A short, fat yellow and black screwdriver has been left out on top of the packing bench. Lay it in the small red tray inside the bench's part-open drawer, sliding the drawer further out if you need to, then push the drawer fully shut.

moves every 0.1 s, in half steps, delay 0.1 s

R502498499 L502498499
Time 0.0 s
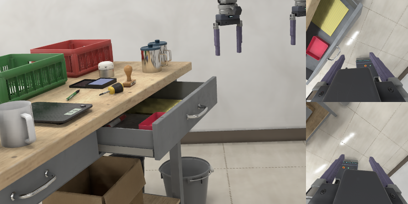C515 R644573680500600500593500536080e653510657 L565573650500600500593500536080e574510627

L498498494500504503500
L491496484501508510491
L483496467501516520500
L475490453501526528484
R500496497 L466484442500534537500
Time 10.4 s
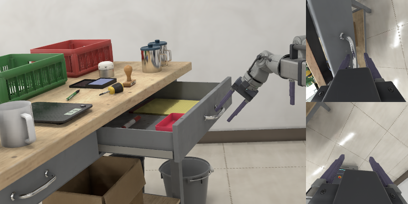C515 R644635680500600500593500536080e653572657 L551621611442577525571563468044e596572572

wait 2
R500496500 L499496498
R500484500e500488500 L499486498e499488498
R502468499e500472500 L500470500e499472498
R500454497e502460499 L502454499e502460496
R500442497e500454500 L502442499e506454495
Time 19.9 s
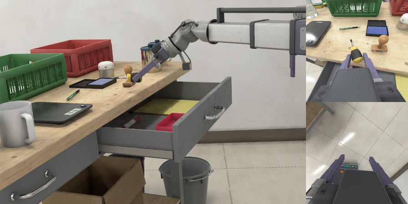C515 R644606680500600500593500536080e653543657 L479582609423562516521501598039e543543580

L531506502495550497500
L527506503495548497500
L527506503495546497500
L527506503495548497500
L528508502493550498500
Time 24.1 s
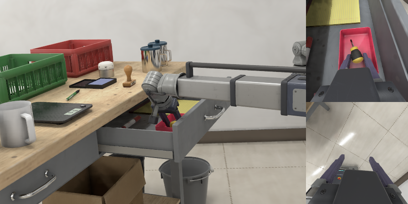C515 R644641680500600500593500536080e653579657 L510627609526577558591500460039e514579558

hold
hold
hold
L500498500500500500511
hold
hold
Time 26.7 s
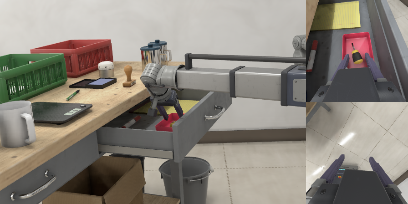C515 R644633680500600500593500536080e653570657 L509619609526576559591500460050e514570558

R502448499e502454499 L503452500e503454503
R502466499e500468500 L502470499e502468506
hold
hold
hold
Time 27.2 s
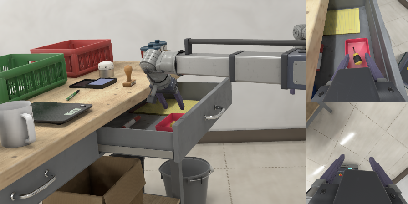C515 R644624680500600500593500536080e653561657 L510610608526577558591500460050e514561558

hold
L500496500
L501488502506496498500
L500476503513490497500
L501460504523484493500
L504446507532476491495
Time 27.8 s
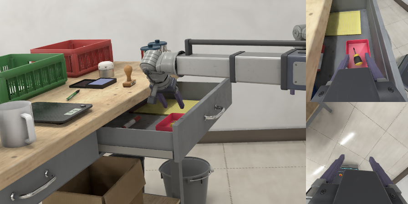C515 R644624680500600500593500536080e653561657 L509608609525574563593500463050e515561556

L515444508530468492500
L532452510526460494489
L553470513516452497500
L566486512506446500494
L574494510501444502500
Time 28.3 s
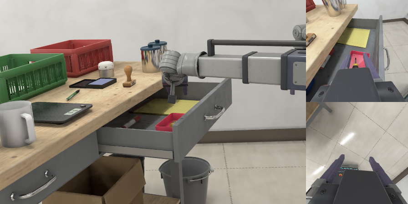C515 R644624680500600500593500536080e653561657 L515597612505557582600500494039e533561546

L575496507500444500494
L570496505500446500500
L565496505500450500494
L559496505500456500500
L554498504500460500500
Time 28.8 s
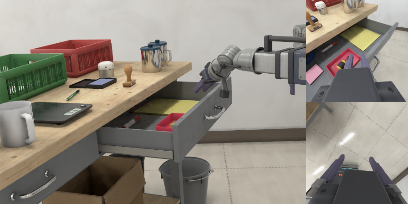C515 R644624680500600500593500536080e653561657 L534597613466556575591500541021e572561547

L549498502500462500496
L551502501497460497500
L556510497496456493500
L549522490492454488500
R500498500 L540532482489458484500
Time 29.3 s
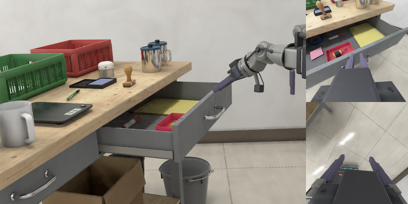C515 R644624680500600500593500536080e653561657 L549598614442558557570500571017e595561555

L533540480487464479500
L527540479486468478500
L523532483487474482500
L516520489491482487500
L510510494
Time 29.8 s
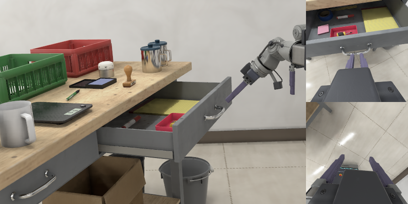C515 R644624680500600500593500536080e653561657 L557607609438573531544500590017e603561566

hold
L500500497499500498500
hold
hold
R500504500e500506500 L500504500e500506500
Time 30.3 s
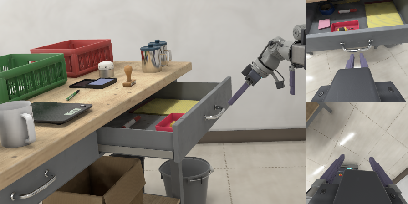C515 R644624680500600500593500536080e653561657 L558609609440575527541500591017e603561568

R500518500e500520500 L500520500e500520500
R502536499e500536500 L500536500e498536501
R502548499e502546499 L500548500e498546501
R500552500e500546500 L502550499e498546501
R500546500e500546500 L502546499e500546500
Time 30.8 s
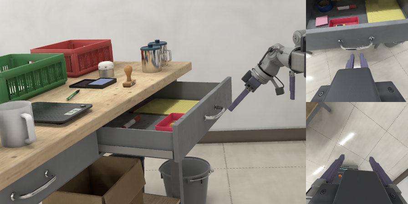C515 R644631680500600500593500536080e653568657 L558615609440576527541500591017e603568568

R500534500e500536500 L499532498e502536499
L500514500e500518500
R500500497
R500496497 L502496499
hold
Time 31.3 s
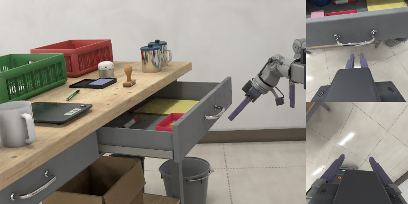C515 R644638680500600500593500536080e653575657 L558623609440575527541500591017e603575568

hold
L491498502
L482498507
L466498513
L455496518
L438496526
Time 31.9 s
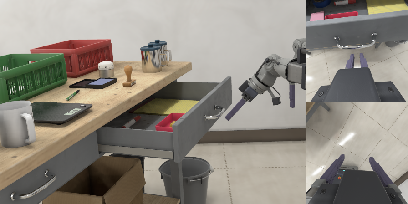C515 R644638680500600500593500536080e653575657 L555623610440575527541500591017e600575570

L425496532
L406496541501500502500
L403496544
L406496541
L406494541
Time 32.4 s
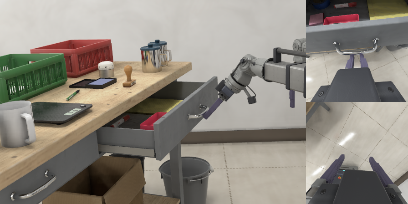C515 R644638680500600500593500536080e653575657 L535623619440576527541500591017e583575579

L406494541
L406494541
L412494539
L419494535
L429494531
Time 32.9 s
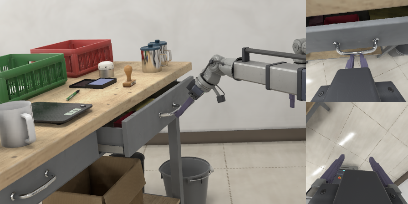C515 R644638680500600500593500536080e653575657 L511623630440576527541500591017e561575592

L437494528
L449494523
L454494521
L463494516
L472494513
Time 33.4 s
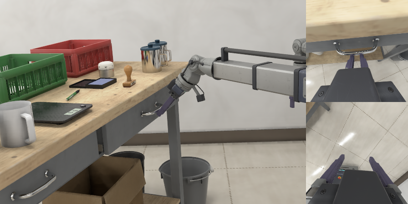C515 R644638680500600500593500536080e653575657 L495623637440576527541500591017e547575599

L482496507
L490496503
L493496501
hold
hold
L507496496501500502508
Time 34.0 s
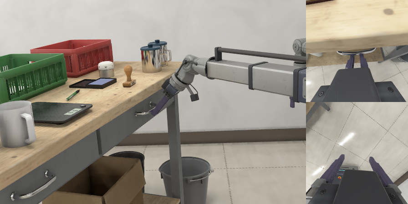C515 R644638680500600500593500536080e653575657 L491623639440575527541500591017e543575602

L525496489501500502532
L557496475
L579496464500500500540
L588496461500500500540
L584498463500500500540
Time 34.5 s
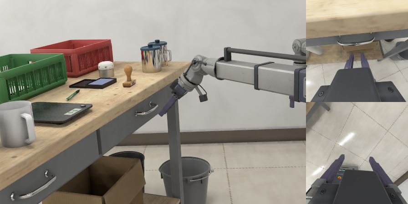C515 R644638680500600500593500536080e653575657 L501622634440575527541500591026e552575596

L563498472500500500540
L543498482500500500537
L521498490
L507498496
hold
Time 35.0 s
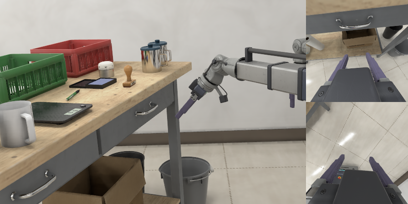C515 R644638680500600500593500536080e653575657 L515622628440575527541500591057e566575589

hold
hold
hold
hold
hold
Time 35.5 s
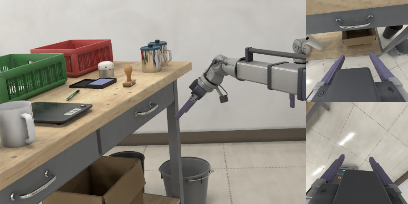C515 R644638680500600500593500536080e653575657 L515622628440575527541500591080e566575589

hold
hold
hold
hold
hold
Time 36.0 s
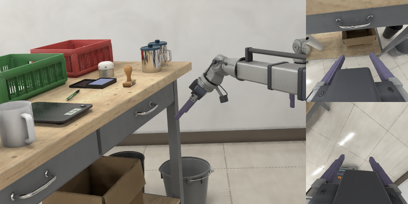C515 R644638680500600500593500536080e653575657 L515622628440575527541500591080e566575589

hold
hold
hold
hold
hold
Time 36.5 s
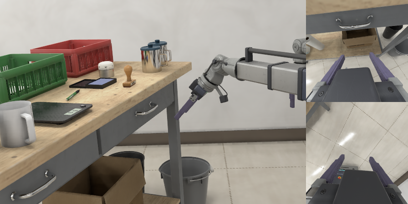C515 R644638680500600500593500536080e653575657 L515622628440575527541500591080e566575589

done
